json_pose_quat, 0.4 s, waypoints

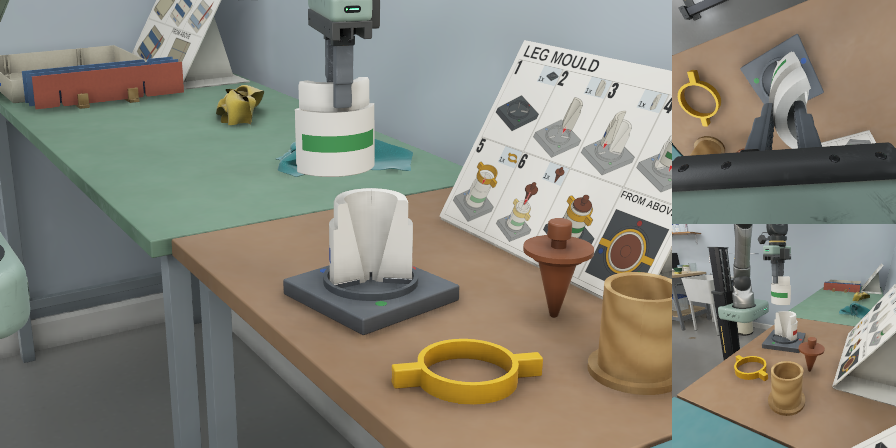R 467 -334 265, 0 2 -100, 24 97 1, 21. Camera -90 -1341 510, 45 83 -33, 88 -48 -1
{"arm": {"position": [0.467, -0.334, 0.265], "rotation": [0.001, -0.120, -0.993, -0.008], "gripper": 0.021}}

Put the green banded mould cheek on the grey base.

{"arm": {"position": [0.485, -0.389, 0.214], "rotation": [0.001, -0.169, -0.986, -0.009], "gripper": 0.000}}
